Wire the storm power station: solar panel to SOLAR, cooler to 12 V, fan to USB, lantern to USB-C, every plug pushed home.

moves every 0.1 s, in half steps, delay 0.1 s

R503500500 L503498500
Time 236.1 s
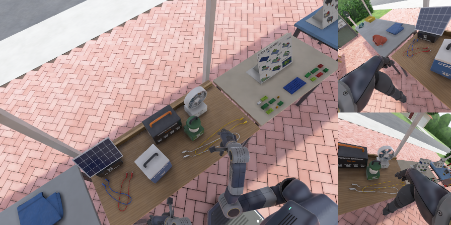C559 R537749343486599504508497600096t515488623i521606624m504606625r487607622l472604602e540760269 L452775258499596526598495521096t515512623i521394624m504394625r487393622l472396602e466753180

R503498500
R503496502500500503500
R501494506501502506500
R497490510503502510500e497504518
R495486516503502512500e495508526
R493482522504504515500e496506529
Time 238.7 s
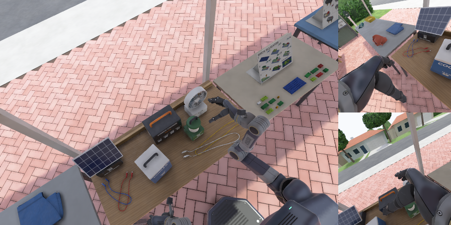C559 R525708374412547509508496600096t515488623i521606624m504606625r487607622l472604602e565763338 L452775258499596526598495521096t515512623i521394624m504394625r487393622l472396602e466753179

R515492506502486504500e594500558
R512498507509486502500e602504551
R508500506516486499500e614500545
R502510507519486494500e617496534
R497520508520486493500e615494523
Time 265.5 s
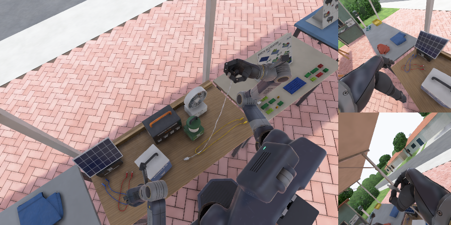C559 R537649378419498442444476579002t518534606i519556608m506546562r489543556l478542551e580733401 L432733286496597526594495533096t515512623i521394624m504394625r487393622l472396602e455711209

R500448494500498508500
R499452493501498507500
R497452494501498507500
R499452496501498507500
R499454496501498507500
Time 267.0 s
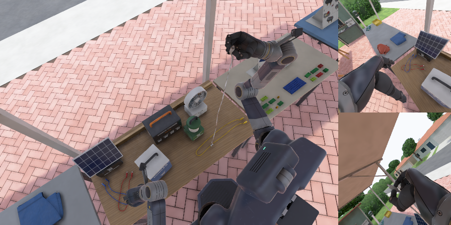C559 R533615376423487437444466576002t518534606i519556608m506546562r489543556l478542551e573707399 L432733285496596526594495533096t515512623i521394624m504394625r487393622l472396602e455711209

hold
hold
hold
R503498497
hold
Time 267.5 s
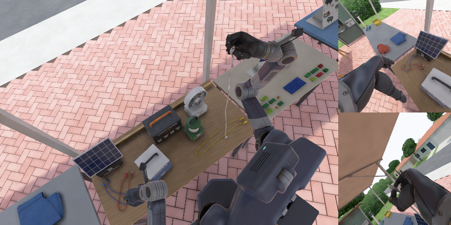C559 R534615376423487438444466576002t518534606i519556608m506546562r489543556l478542551e573707399 L432733286496597526594495533096t515512623i521394624m504394625r487393622l472396602e455711209

hold
hold
R506498497
hold
hold
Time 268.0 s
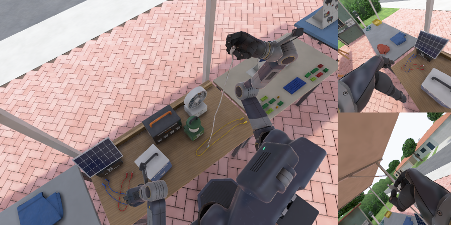C559 R534615376423487438444466576002t518534606i519556608m506546562r489543556l478542551e573707399 L432733286496597526594495533096t515512623i521394624m504394625r487393622l472396602e455711209

hold
hold
hold
hold
hold
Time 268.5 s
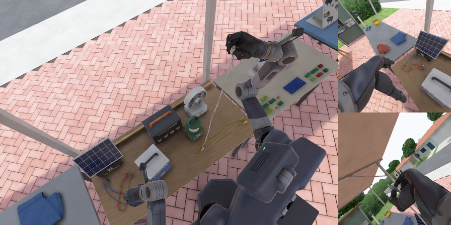C559 R534615376423487438444466576002t518534606i519556608m506546562r489543556l478542551e573707399 L432733286496597526594495533096t515512623i521394624m504394625r487393622l472396602e455711209

hold
hold
hold
hold
hold
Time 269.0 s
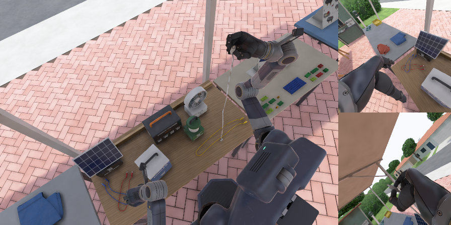C559 R534615376423487438444466576002t518534606i519556608m506546562r489543556l478542551e573707399 L432733286496597526594495533096t515512623i521394624m504394625r487393622l472396602e455711209

hold
hold
hold
hold
hold
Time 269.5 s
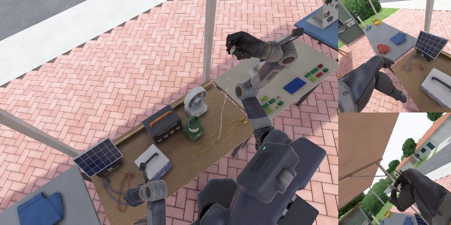C559 R534615376423487438444466576002t518534606i519556608m506546562r489543556l478542551e573707399 L432733286496597526594495533096t515512623i521394624m504394625r487393622l472396602e455711209

hold
hold
hold
hold
hold
